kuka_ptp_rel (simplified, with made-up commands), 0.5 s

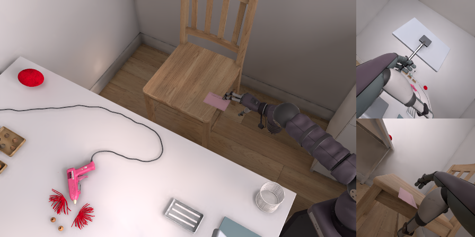R joints 67 70 -27 84 -25 -83 21, 238 -849 474, 50 -50 -71, 50 -51 70, 114, tips 16 -23 138, 24 110 140, 7 110 141, -9 31 73, -22 31 65. L joints 6 0 -7 128 104 66 -68, 474 70 1022, 10 -100 -1, -95 -9 -31, 114, tips 15 24 137, 21 -109 141, 4 -109 141, -13 -110 136, -28 -111 118. Torso joints 313. Camera 693 5 1921, -9 -51 -86, -97 25 -4

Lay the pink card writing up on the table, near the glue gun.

R: PTP_REL {A1 3.38, A2 6.33, A3 4.07, A4 -9.67, A5 2.66, A6 -5.41, A7 -2.33}
R: GRIP(75.4)
R: SET_thumb({thumb_x 0.1, thumb_y 20.9, thumb_z 1.3})
R: SET_index({index_x -0.1, index_y -20.7, index_z -0.3})
R: SET_middle({middle_x -0.1, middle_y -22.4, middle_z -0.5})
